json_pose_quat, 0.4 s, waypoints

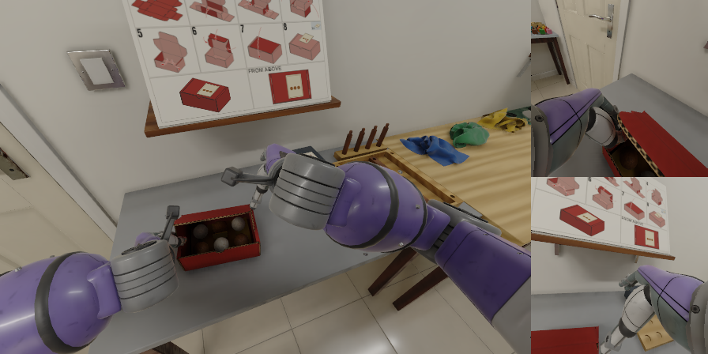R 480 -96 231, 42 23 -88, 84 -46 28, 96, tips 15 -12 123, 24 105 124, 7 106 125, -10 40 66. L 469 112 94, 49 -39 -78, -45 -88 17, 1, tips 15 -37 124, 24 -54 126, 6 -52 125, -10 -43 56. Base. Head -15 42. Camera 163 -22 531, 72 -19 -67, -26 -97 0
{"right": {"position": [0.480, -0.096, 0.231], "rotation": [0.013, 0.819, 0.518, 0.245], "gripper": 0.096, "thumb": [0.015, -0.012, 0.123], "index": [0.024, 0.105, 0.124], "middle": [0.007, 0.106, 0.125], "ring": [-0.010, 0.040, 0.066]}, "left": {"position": [0.469, 0.112, 0.094], "rotation": [0.152, 0.923, -0.193, 0.296], "gripper": 0.001, "thumb": [0.015, -0.037, 0.124], "index": [0.024, -0.054, 0.126], "middle": [0.006, -0.052, 0.125], "ring": [-0.010, -0.043, 0.056]}, "base": [0.000, 0.000, 0.000], "head": [-0.262, 0.732]}

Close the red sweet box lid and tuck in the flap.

{"right": {"position": [0.490, -0.058, 0.251], "rotation": [0.082, 0.748, 0.622, 0.216], "thumb": [0.015, -0.013, 0.123], "index": [0.024, 0.106, 0.124], "middle": [0.006, 0.106, 0.125], "ring": [-0.010, 0.041, 0.065]}, "left": {"position": [0.468, 0.111, 0.092], "rotation": [0.154, 0.923, -0.195, 0.293], "gripper": 0.000, "thumb": [0.018, -0.052, 0.119], "index": [0.021, -0.042, 0.122], "middle": [0.006, -0.050, 0.125], "ring": [-0.010, -0.042, 0.056]}}
